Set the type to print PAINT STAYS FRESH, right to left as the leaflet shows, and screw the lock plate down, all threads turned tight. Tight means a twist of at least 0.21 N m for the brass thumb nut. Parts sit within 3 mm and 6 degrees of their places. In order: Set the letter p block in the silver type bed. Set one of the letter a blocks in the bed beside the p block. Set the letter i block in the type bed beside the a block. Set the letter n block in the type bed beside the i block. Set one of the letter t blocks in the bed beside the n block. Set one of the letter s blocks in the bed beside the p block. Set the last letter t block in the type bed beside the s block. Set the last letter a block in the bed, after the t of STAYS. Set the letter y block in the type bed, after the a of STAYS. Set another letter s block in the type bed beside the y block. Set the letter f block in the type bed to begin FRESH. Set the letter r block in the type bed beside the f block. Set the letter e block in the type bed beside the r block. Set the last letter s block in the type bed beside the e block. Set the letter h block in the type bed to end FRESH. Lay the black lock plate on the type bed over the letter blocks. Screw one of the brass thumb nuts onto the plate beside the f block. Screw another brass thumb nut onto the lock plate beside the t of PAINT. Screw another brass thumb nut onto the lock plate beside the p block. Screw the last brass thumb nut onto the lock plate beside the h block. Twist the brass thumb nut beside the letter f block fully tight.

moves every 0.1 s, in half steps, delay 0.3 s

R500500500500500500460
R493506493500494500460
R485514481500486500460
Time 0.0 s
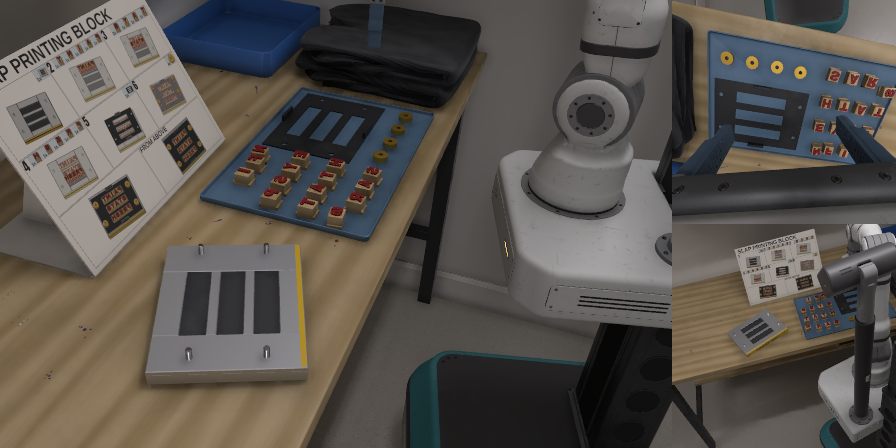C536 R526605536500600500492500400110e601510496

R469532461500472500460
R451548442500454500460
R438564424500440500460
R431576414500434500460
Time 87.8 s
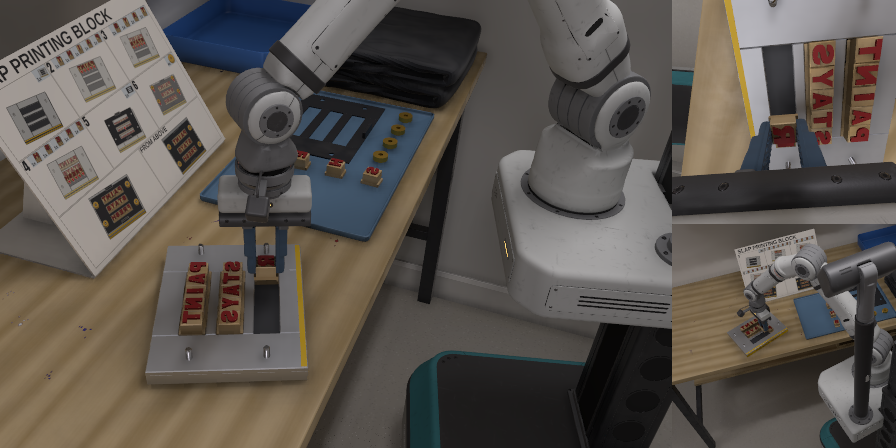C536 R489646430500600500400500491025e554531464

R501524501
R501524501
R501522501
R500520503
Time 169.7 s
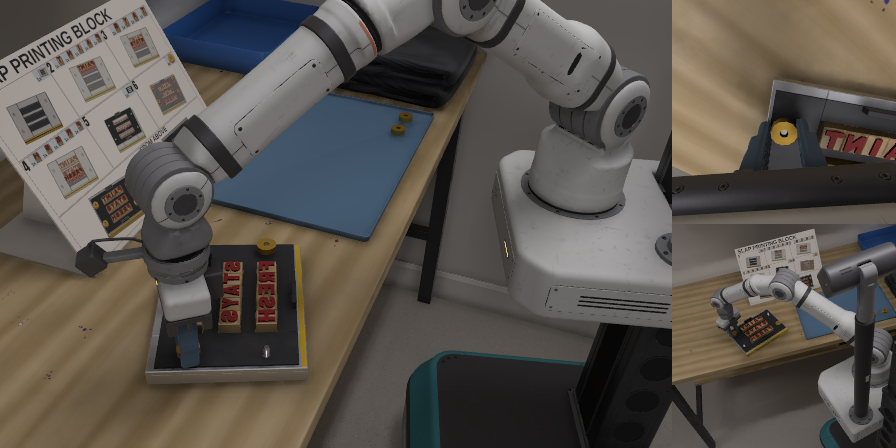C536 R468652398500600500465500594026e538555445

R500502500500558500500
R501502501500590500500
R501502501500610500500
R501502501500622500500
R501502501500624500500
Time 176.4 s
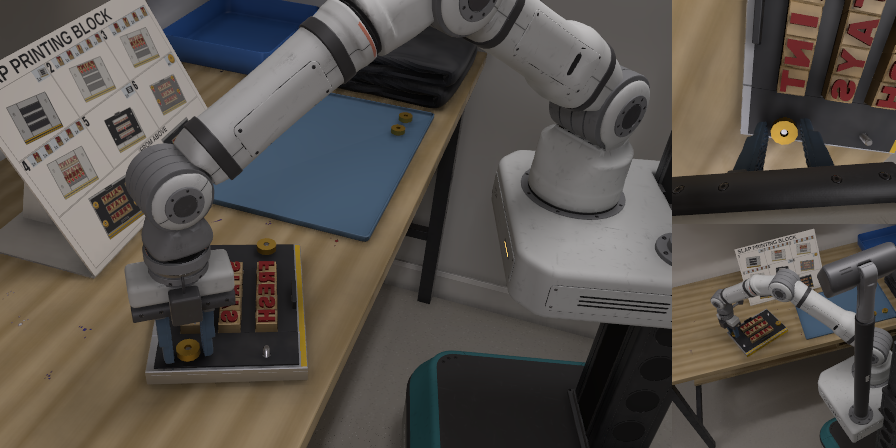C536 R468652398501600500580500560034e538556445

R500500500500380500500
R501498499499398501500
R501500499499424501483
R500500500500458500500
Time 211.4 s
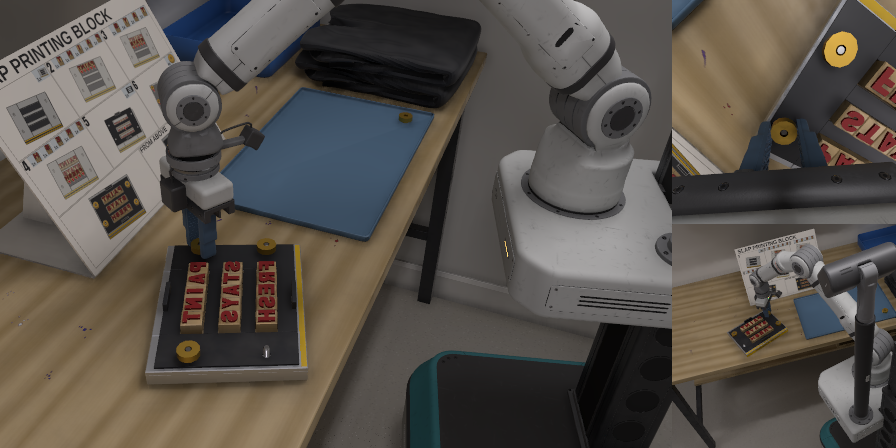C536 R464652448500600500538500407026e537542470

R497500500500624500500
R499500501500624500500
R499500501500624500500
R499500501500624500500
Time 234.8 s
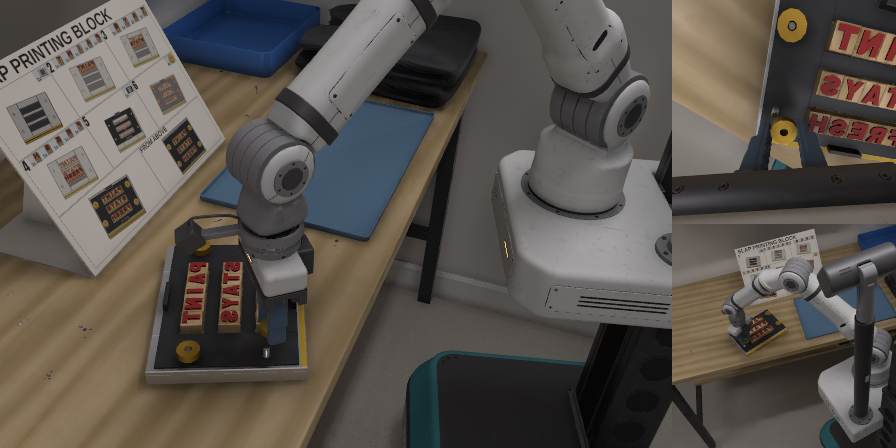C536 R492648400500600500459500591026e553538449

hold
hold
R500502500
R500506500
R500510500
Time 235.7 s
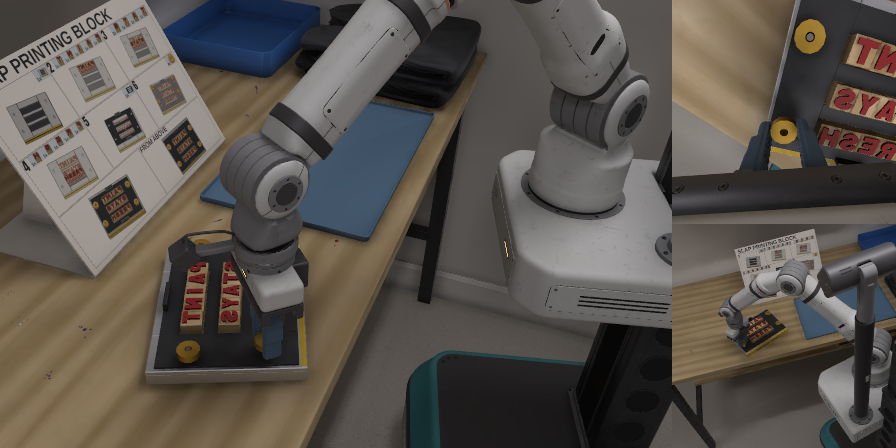C536 R491650400500600500459500591026e552540447

R500508500
hold
hold
R500502500500526500490
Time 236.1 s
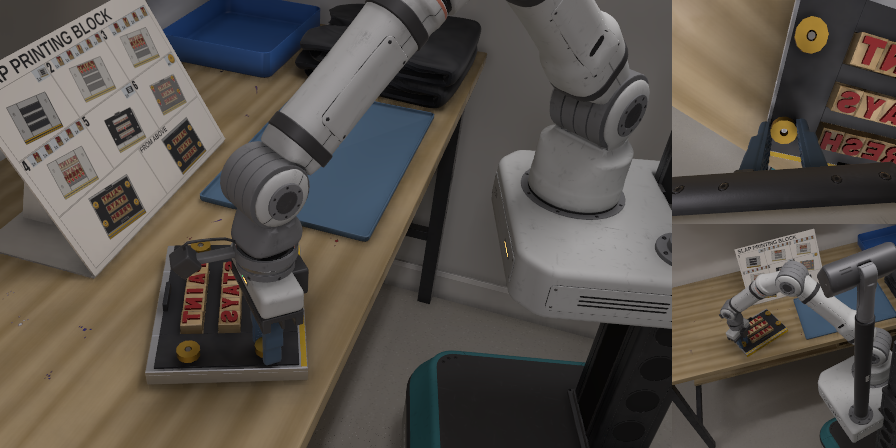C536 R491652400500600500459500591026e551541447

R500502500500556500500
R500502500500588500500
R500502500500612500500
R500502500500624500500
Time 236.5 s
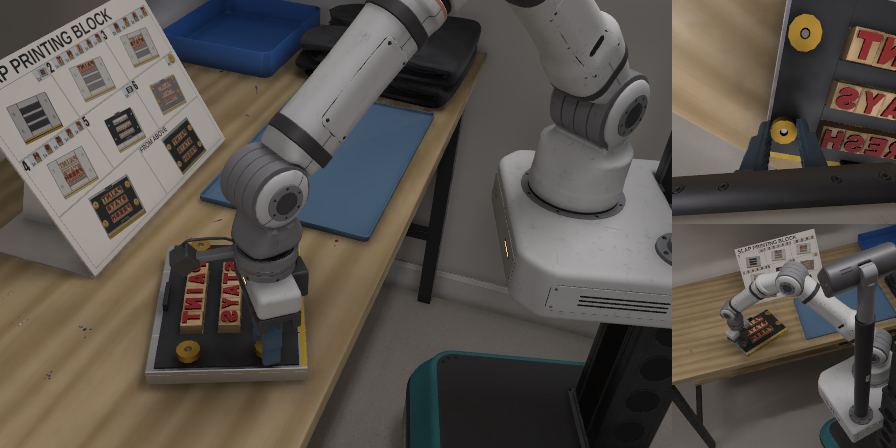C536 R491652400500600500476500597026e551541447

R500502500500626500500
R500502500500624500500
R500502500500624500500
R500502500500626500500
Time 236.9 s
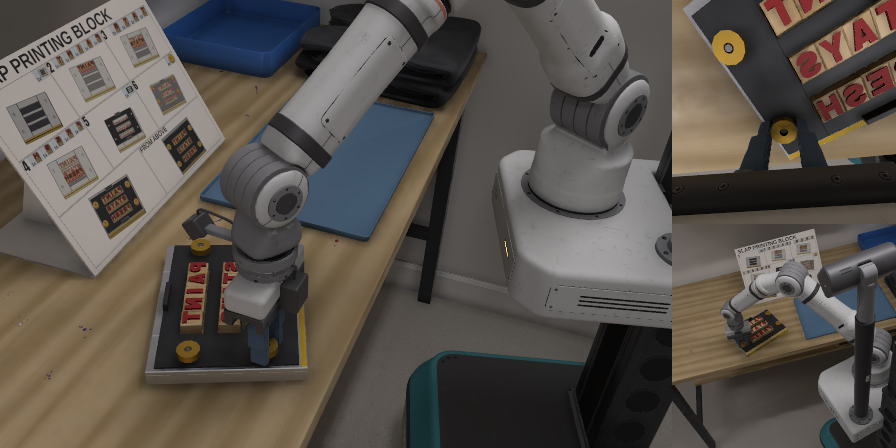C536 R491652400500600500564500577026e551541447

R500502500500626500500
R500502500500626500500
R500502500500626500500
R500502500500626500500
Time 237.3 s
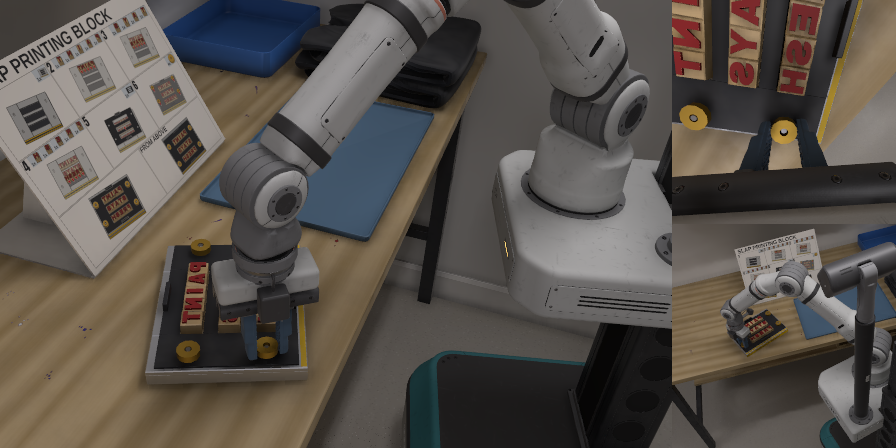C536 R491652400500600500600500500026e551541447

R500502500500626500500
R500502500500626500500
R500502500500626500500
R500502500500626500500
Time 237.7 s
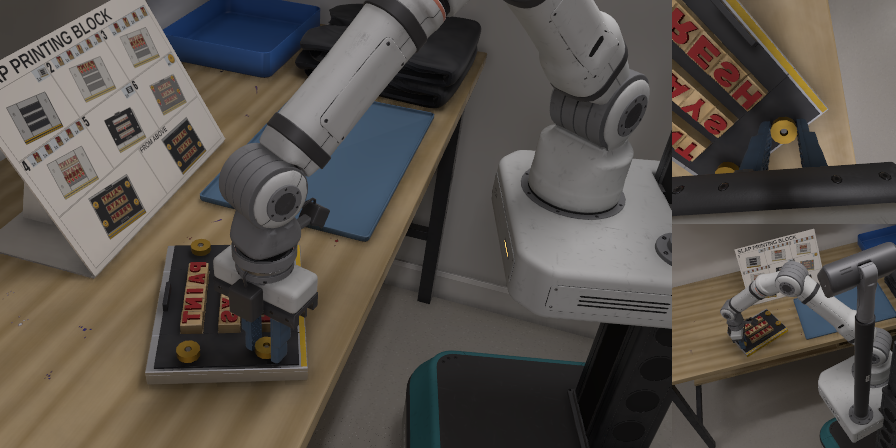C536 R491652400500600500563500422026e551541447

R500500500500624500500
R500500500500624500500
R500500500500626500500
R500500500500626500500
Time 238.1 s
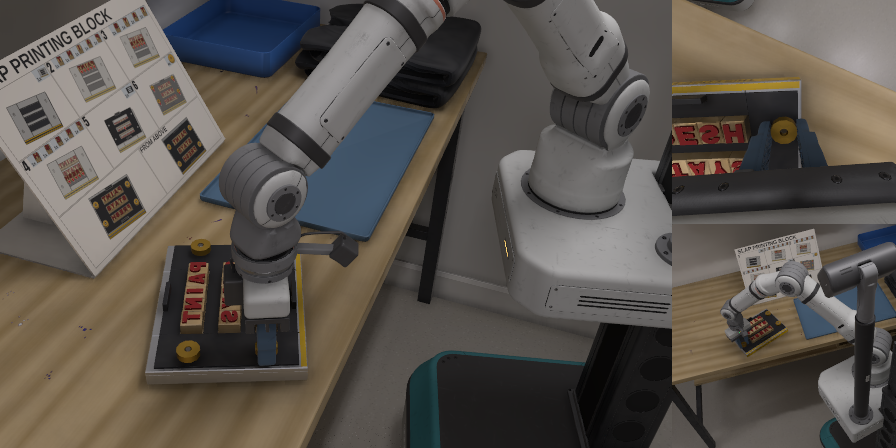C536 R491652400500600500491500400026e551541447

R500500500500618500500
R500500500500590500500
R500500500500562500500
R500500500500546500500
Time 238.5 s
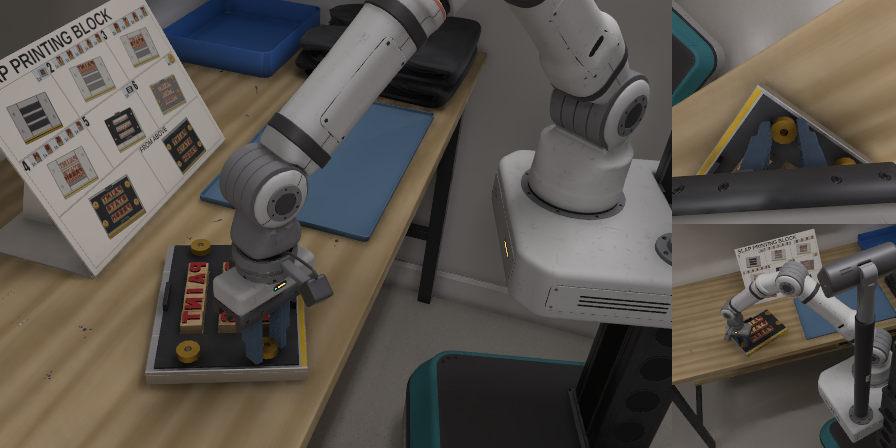C536 R491652400500600500413500451026e551541447

R500500500500542500500
R500500500500540500500
R500500500500546500500
R500500500500574500500
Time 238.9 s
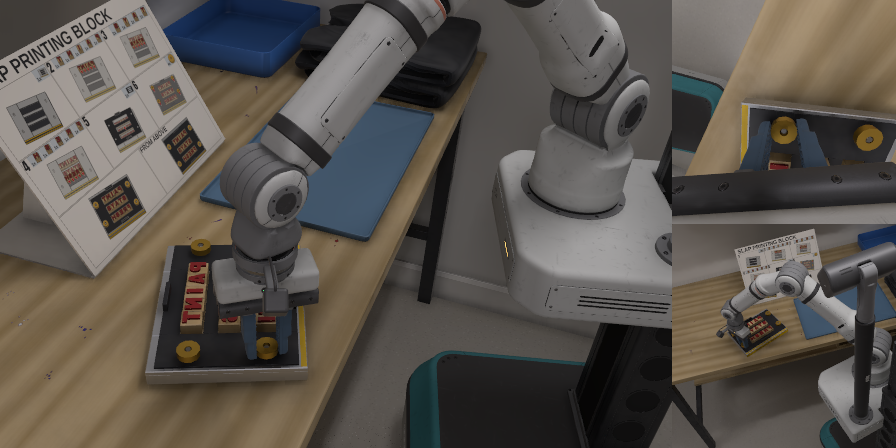C536 R491652400500600500402500482026e551541447

R500500500500600500500
R500500500500598500500
R500500500500576500500
R500500500500544500500
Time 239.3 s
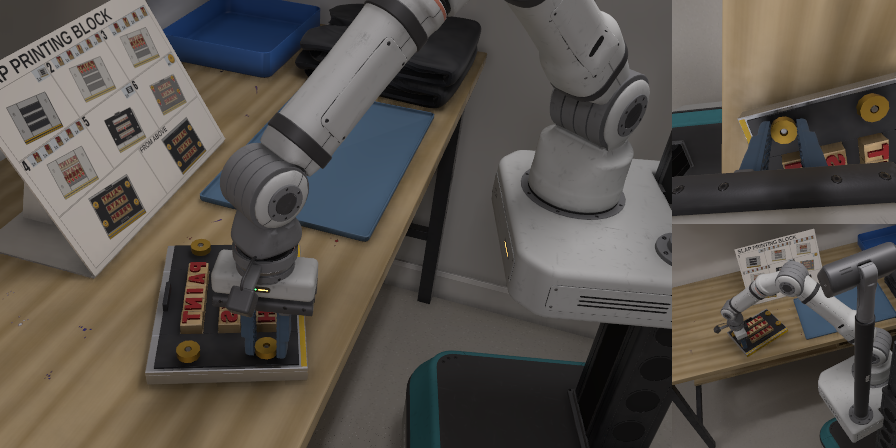C536 R491652400500600500407500537026e551541447

hold
hold
hold
R500500500500500500510
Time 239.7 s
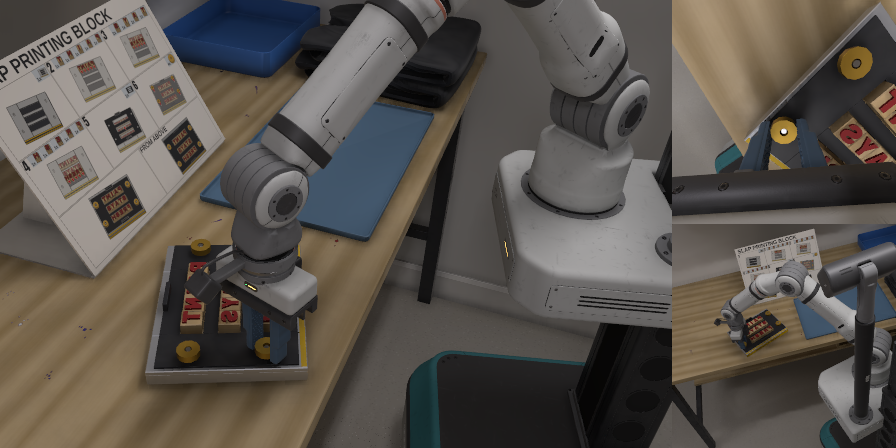C536 R491652400500600500421500561026e551541447

R500500500500500500508
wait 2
R500500500500484500500
R500500500500460500500
R500500500500428500500
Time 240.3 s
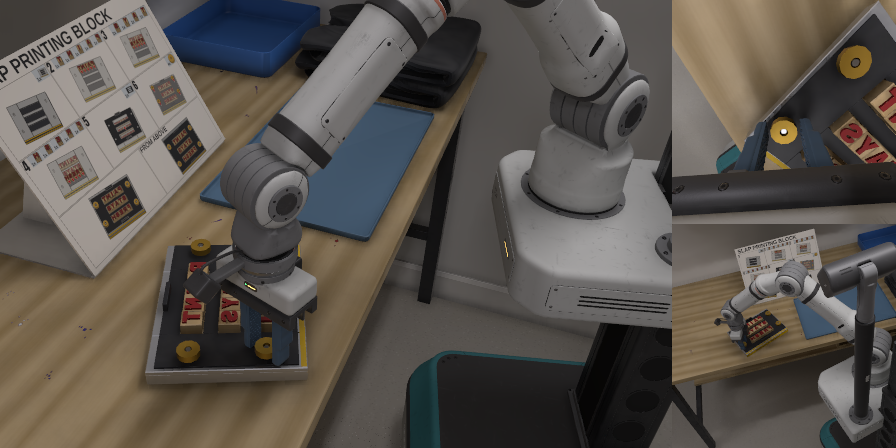C536 R491652400500600500421500561034e551541447

R500500500500400500500
R500500500500384500500
R500500500500378500500
R500498500500376500500
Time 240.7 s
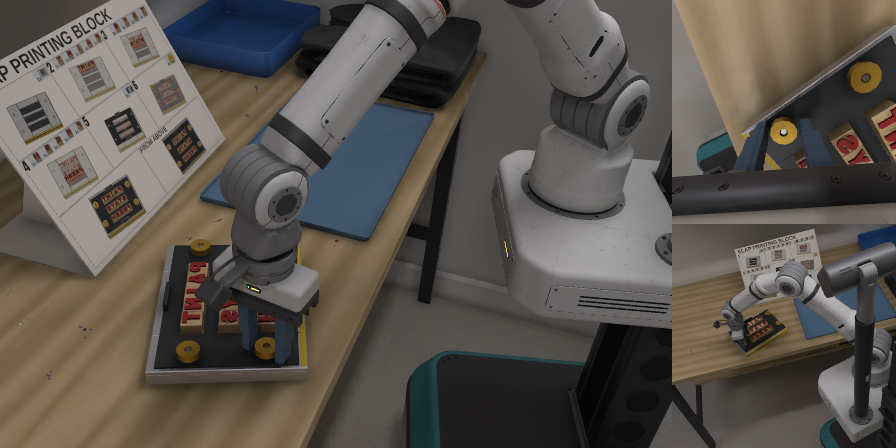C536 R491652400500600500402500519034e551541447

R500498500501376499500
R500500500501378499500
R500500500500378500500
R500500500499376499500
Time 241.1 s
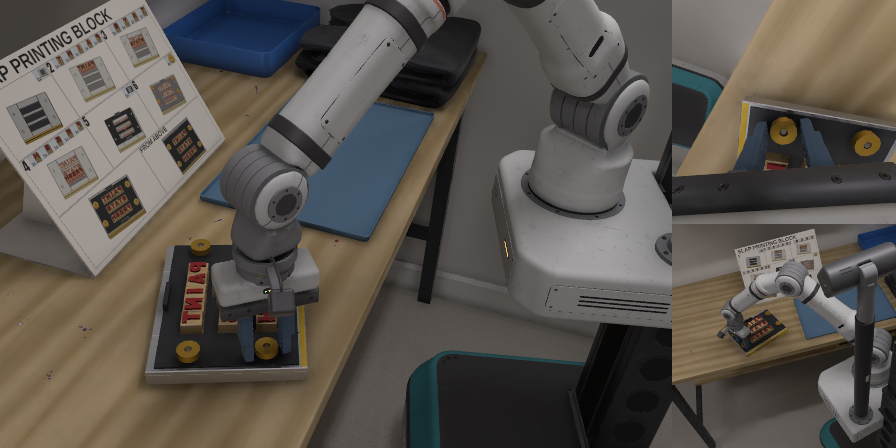C536 R491652400500600500423500436034e551541447

R500498500500376500500
R500500500500376500500
R500498500500376500500
R501500501500378500500
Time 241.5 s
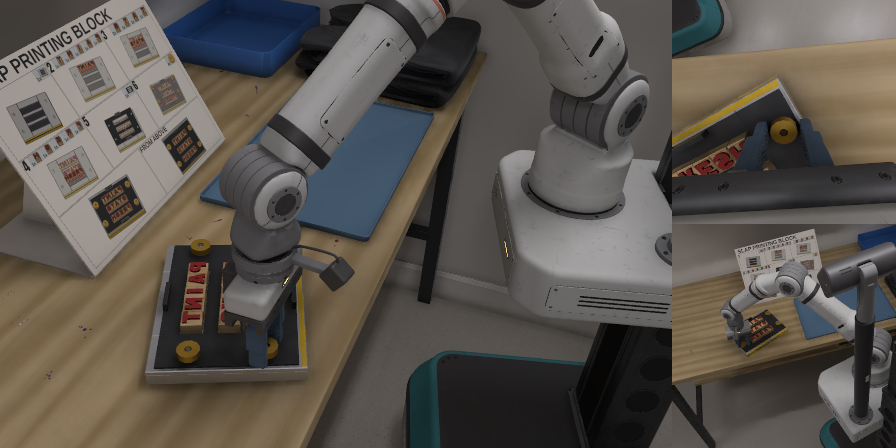C536 R491652400500600500499500400034e551541447

R500500500500378500500
R500500500500376500500
R500500500500376500500
R500500500500376500500
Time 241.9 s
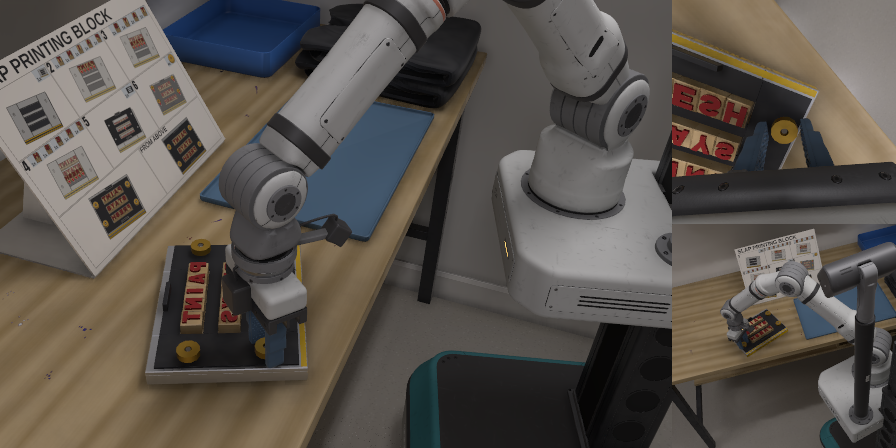C536 R491652400500600500576500436034e551541447

R500500500500376500500
R500500500500378500500
R500500500500378500500
R500498500500376500500
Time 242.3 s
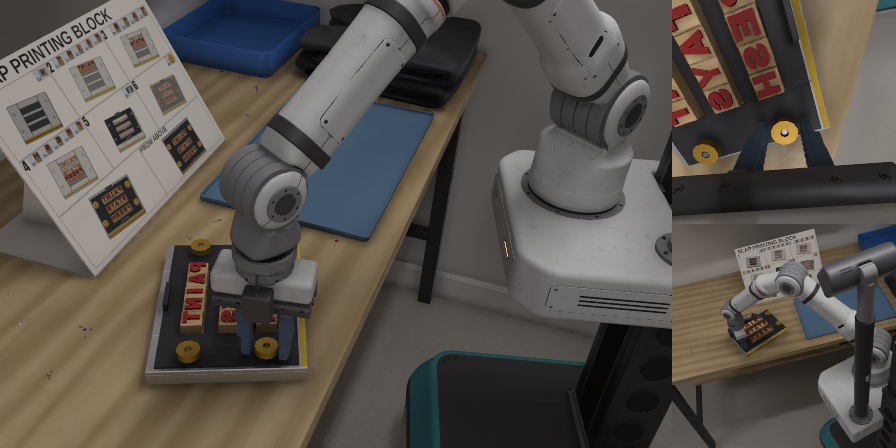C536 R491652400500600500598500518034e551541447

R500498500500376500500
R500498500500376500500
R500500500500376500500
R501500499500388500500
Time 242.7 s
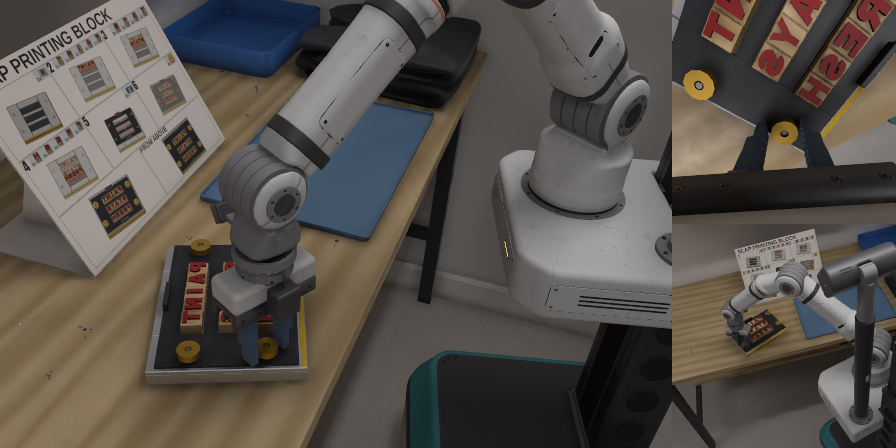C536 R491652400500600500558500582034e551541447

R501500499500410500500
R500500500500440500483
R501500501500472500500
hold
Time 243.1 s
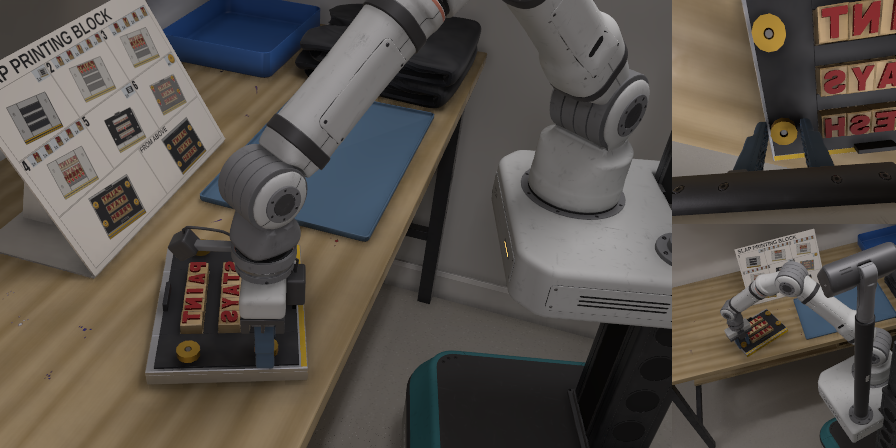C536 R491652400500600500473500596034e551541447

R500498500
hold
hold
hold
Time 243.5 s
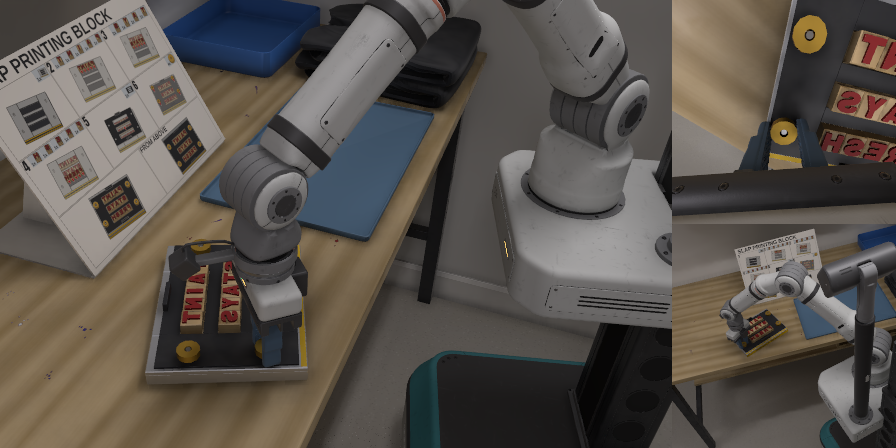C536 R491652400500600500461500592026e551541447

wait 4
R500496500
hold
hold
R500496500500526500500
R500496500500558500500
R500496500500590500500
R500496500500610500500
R500496500500620500500
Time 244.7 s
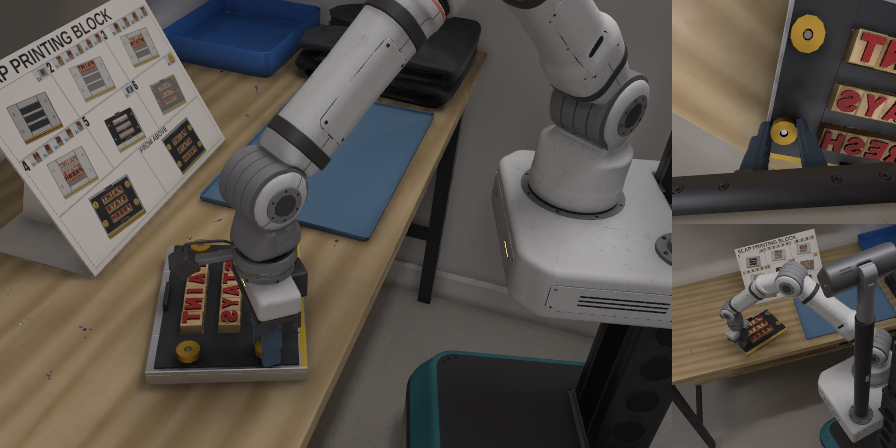C536 R491652400500600500480500598026e551541447

R500496500500622500500
R500496500500624500500
R500496500500624500500
R500496500500624500500
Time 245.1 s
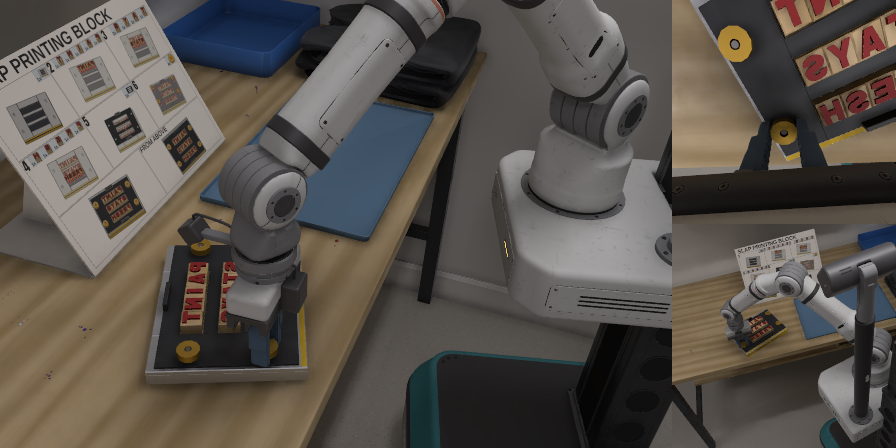C536 R491653400501600500548500588026e551541447

R500496500501624501500
R500496500501624501500
R500496500500624500500
R500496500500624500500
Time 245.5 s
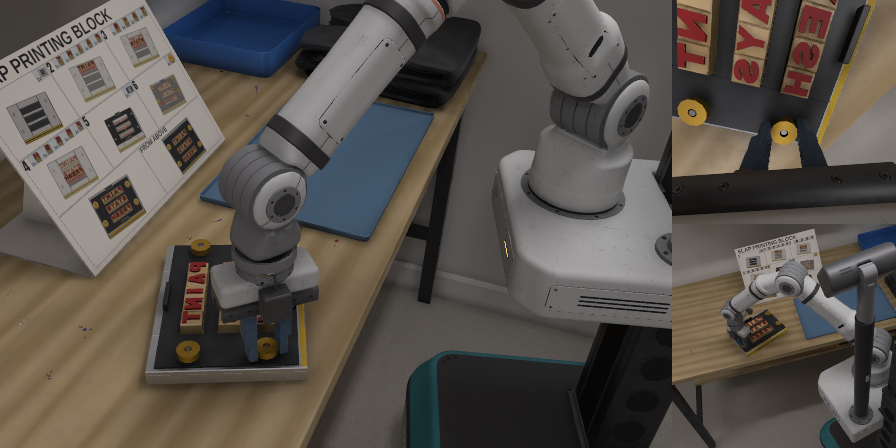C536 R491653400501600500598499519026e551541447

R500496500500624500500
R500496500500622500500
R500496500500622500500
R500496500500624500500
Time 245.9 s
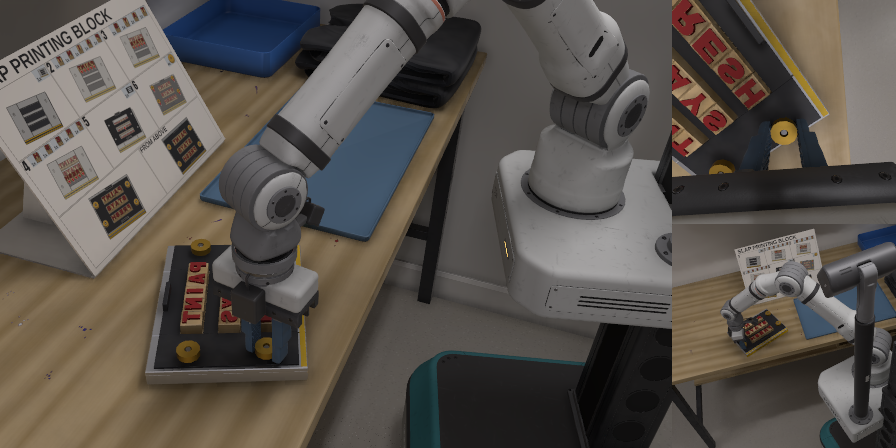C536 R491653400501600500569500428026e551541447

R500496500500624500500
R500496500500624500500
R499496501500624500500
R499496501500624500500
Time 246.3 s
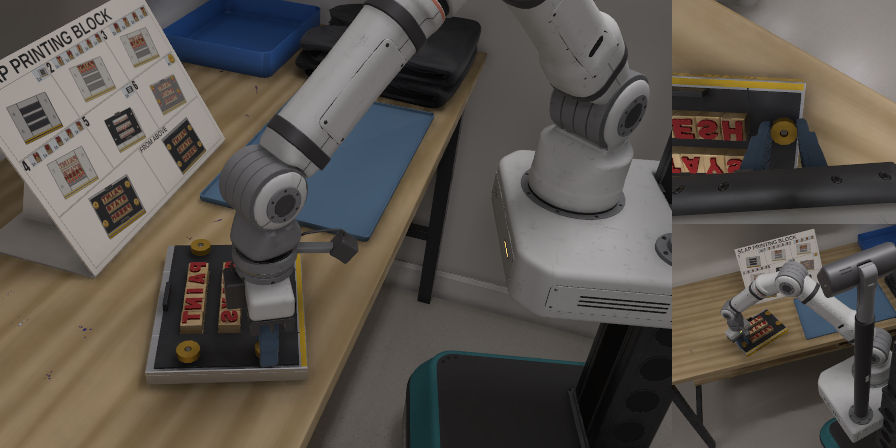C536 R491653400500600500489500401026e551541447

R499496501500624500500
R499496501500624500500
R499496501501624499500
R499496501501622499500
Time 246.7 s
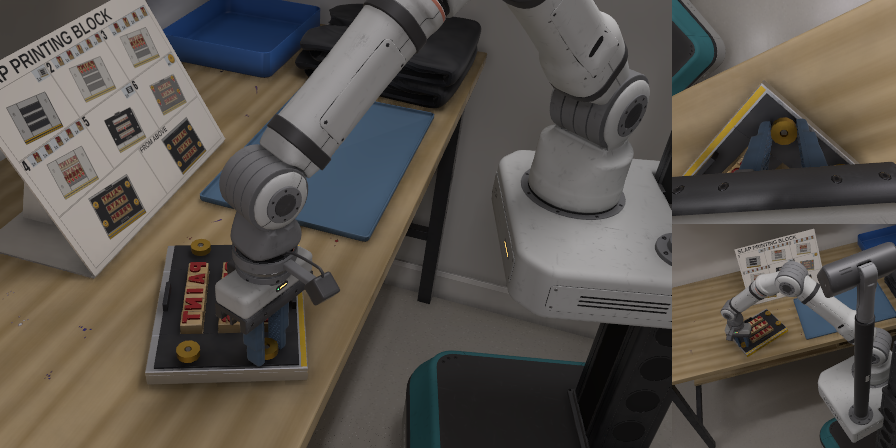C536 R491653400500600500423500437026e551541447

R500496500500620500500
R500496500501602501500
R500496500500578500500
R500496500500544500500
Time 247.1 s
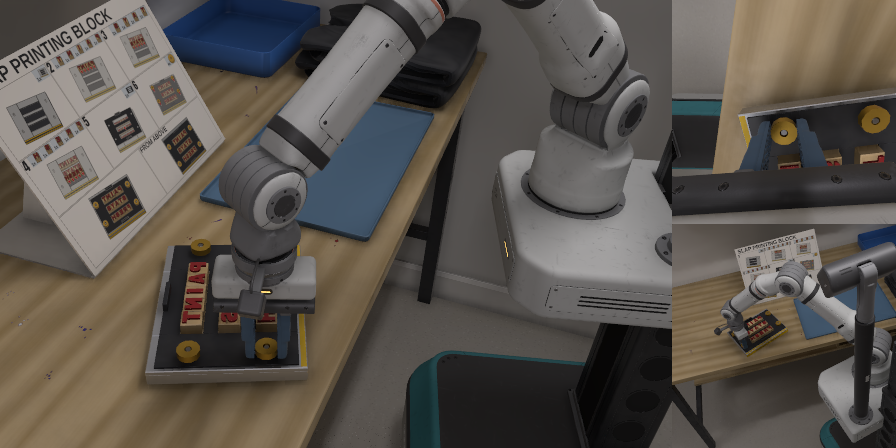C536 R491653400501600500402501519026e551541447

hold
hold
hold
R500496500500500500510
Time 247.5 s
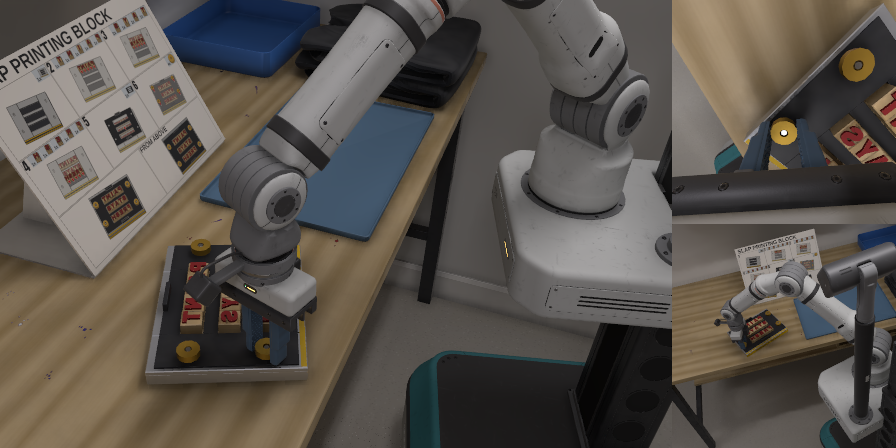C536 R491653400500600500421500561026e551541447

R500496500500500500508
hold
hold
R501502501
hold
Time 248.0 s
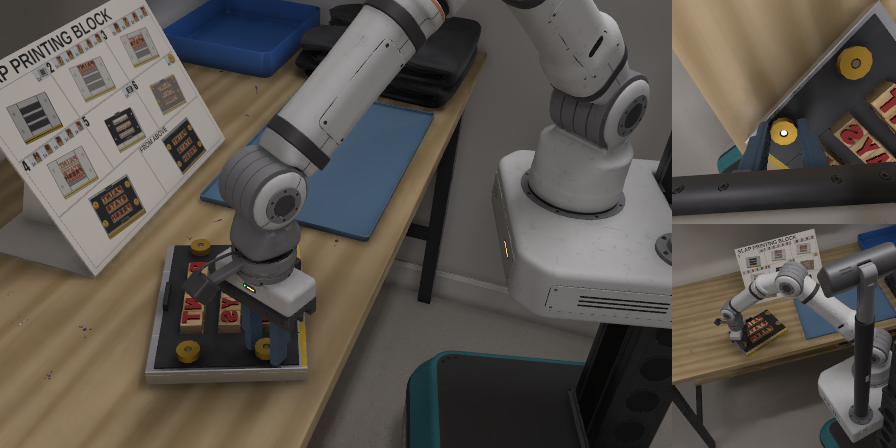C536 R491652400500600500421500561034e551541447

R501500501500484500500
R500500500500460500500
R500500500500428500500
R500500500500400500500
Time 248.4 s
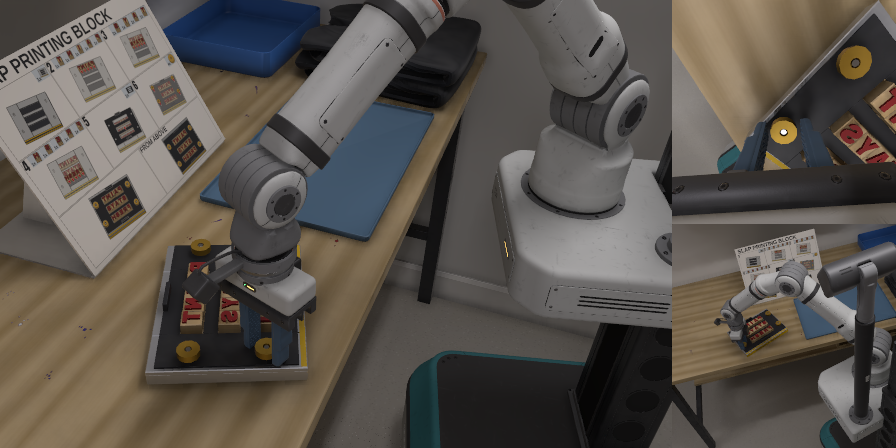C536 R491652400500600500417500555034e551541447

R500498500500384500500
R500498500500378500500
R500500500500376500500
R500500500500376500500
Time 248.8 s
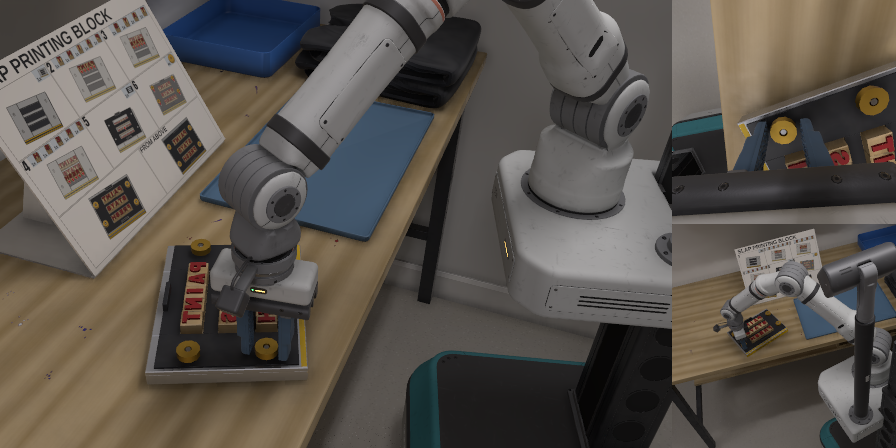C536 R491652400500600500400500498034e551541447

R501500501500378500500
R501500501500378500500
R500500500500376500500
R500500500500376500500
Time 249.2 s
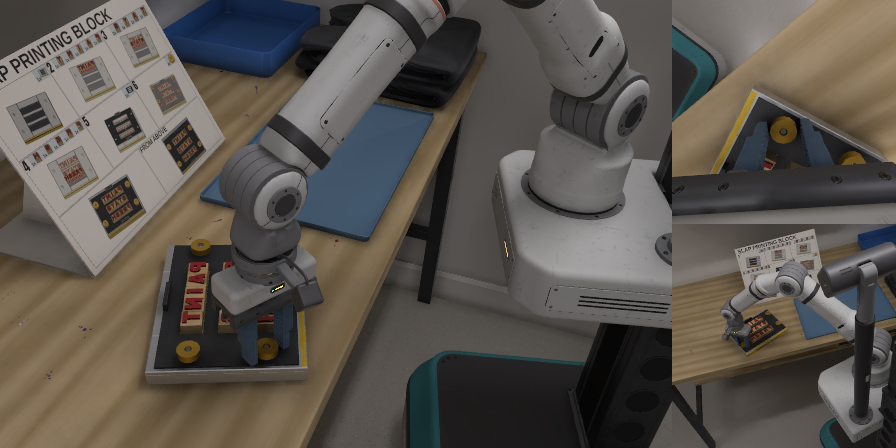C536 R491652400500600500438500422034e551541447

R500500500500376500500
R500498500501376499500
R500498500501376499500
R500500500500378500500
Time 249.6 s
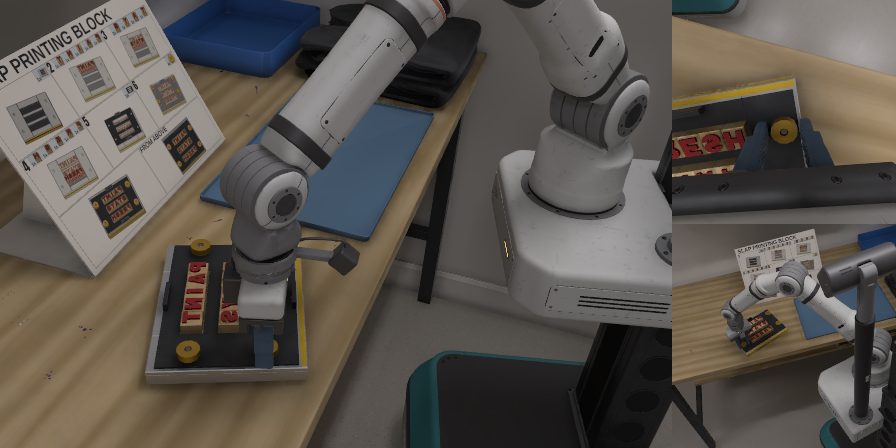C536 R491652400500600500532500405034e551541447

R500500500500378500500
R500498500500376500500
R501500499500376500500
R500500500500376500500
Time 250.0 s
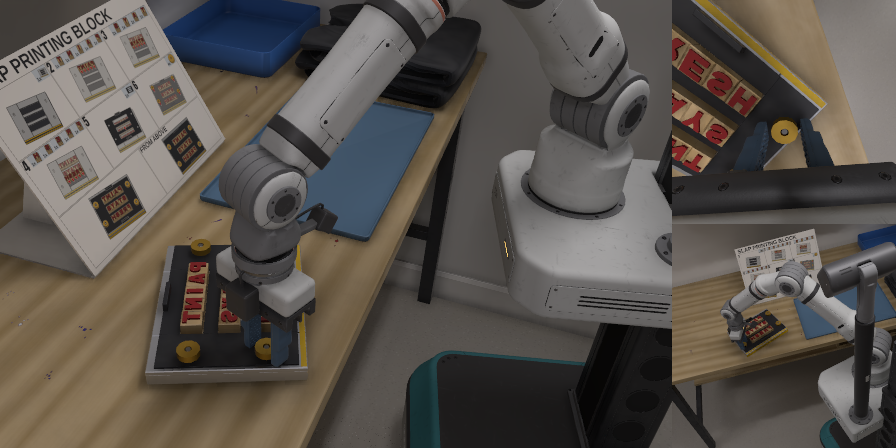C536 R491652400500600500588500453034e551541447

R500500500500376500500
R500500500500378500500
R501500501500378500500
R501498501500376500500
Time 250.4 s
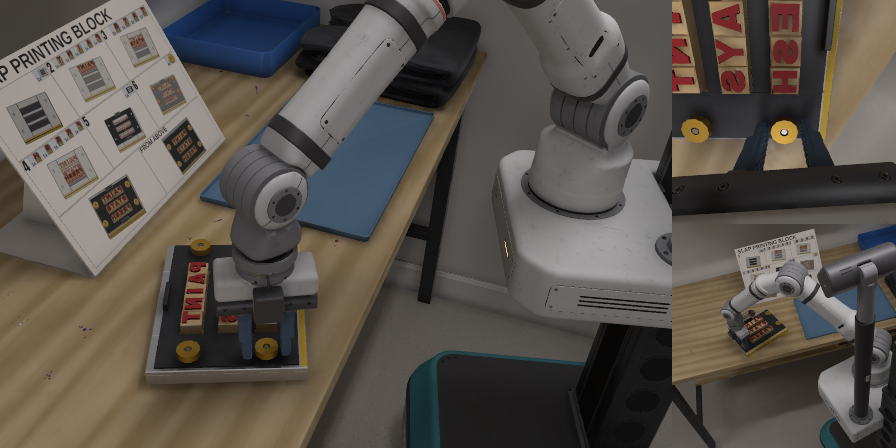C536 R491652400500600500592500539034e551541447

R500498500500376500500
R500500500500376500500
R500500500500388500500
R500500500500410500500
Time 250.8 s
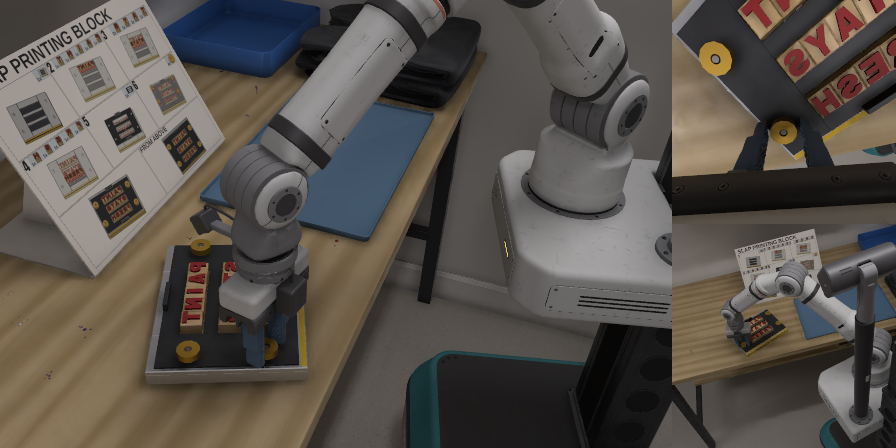C536 R491652400500600500518500598034e551541447

R500498500500440500483
R500500500500472500500
hold
hold
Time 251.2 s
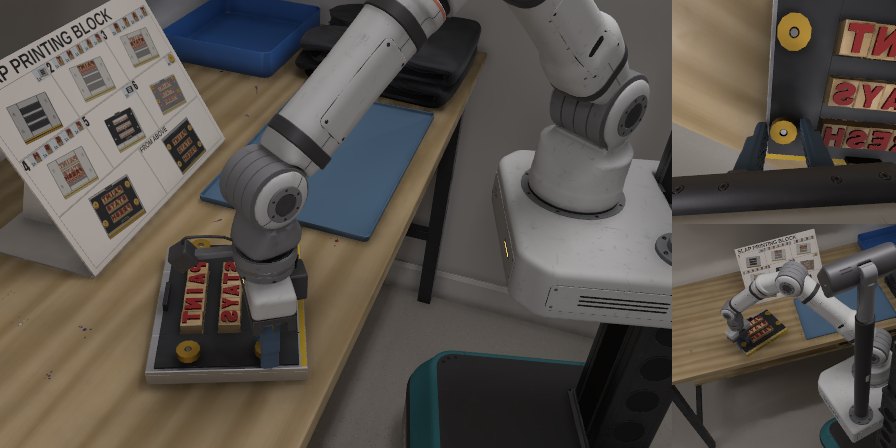C536 R491652400500600500465500594031e551541447

hold
hold
R500500500500528500500
R500500500500558500500
R500500500500588500500
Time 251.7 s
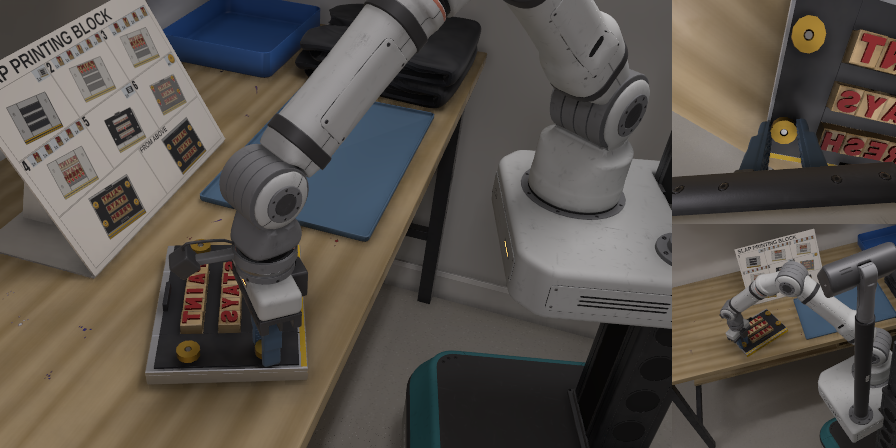C536 R491652400500600500463500593026e551541447

R500500500500610500500
R500500500500620500500
R500500500500622500500
R500500500500624500500
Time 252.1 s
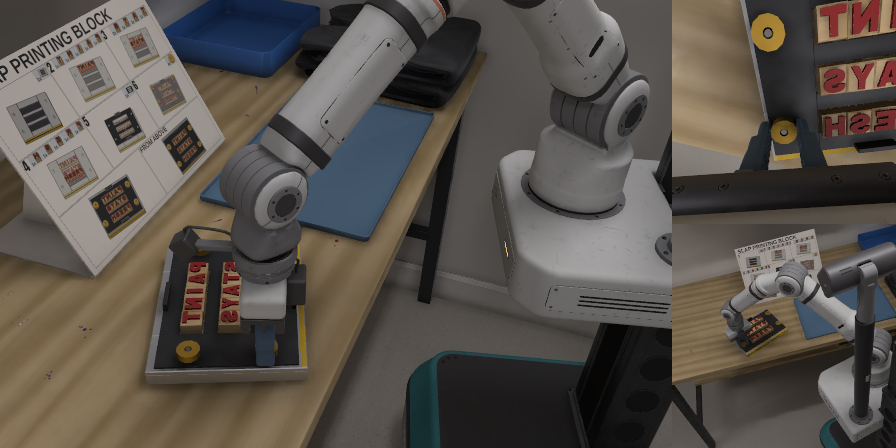C536 R491652400500600500518500598026e551541447

R500500500500624500500
R500500500500624500500
R500500500500624500500
R500500500500624500500
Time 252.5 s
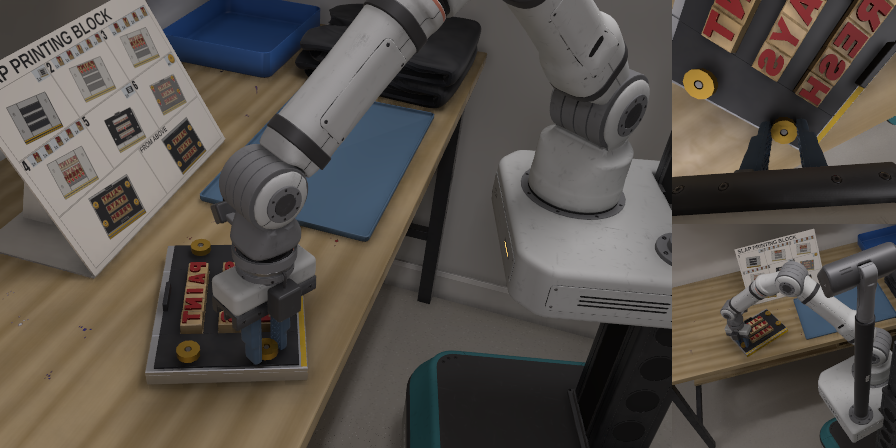C536 R491652400500600500587500549026e551541447

R500500500500624500500
R500500500500624500500
R500500500500624500500
R500500500500622500500
